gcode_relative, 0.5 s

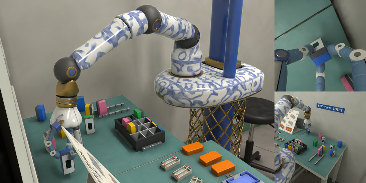R 691 245 86, 18 11 -98, 52 -86 0, 30, tips 0 -23 146, 19 11 145, -20 12 146. Base. Camera 791 946 553, -41 -83 -38, -89 46 -4

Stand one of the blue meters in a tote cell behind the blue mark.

G91 G1 X-86.9 Y-9.9 Z53.1 A0.1 B0.3 C30.1 S14.7
M100 (thumb) 0.0 3.0 -1.8
M100 (index) -2.7 -2.2 -2.0
M100 (middle) 3.9 -2.4 -2.2
